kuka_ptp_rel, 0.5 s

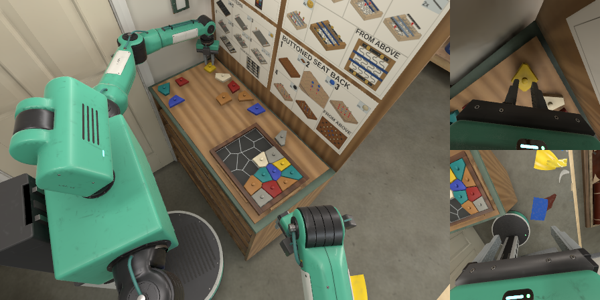R joints 93 66 -69 131 -73 106 -112, 403 -287 298, 0 0 -100, 0 -100 0, 110. L joints 73 66 -81 54 89 -80 42, 602 703 59, 1 0 -100, 81 -59 1, 27. Torso joints 661. Base. Camera 215 -320 965, 21 47 -86, 90 -44 -2

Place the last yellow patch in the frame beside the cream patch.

L: PTP_REL {A1 -1.45, A2 -0.28, A3 0.07, A4 -0.37, A5 0.25, A6 1.38, A7 -0.16}
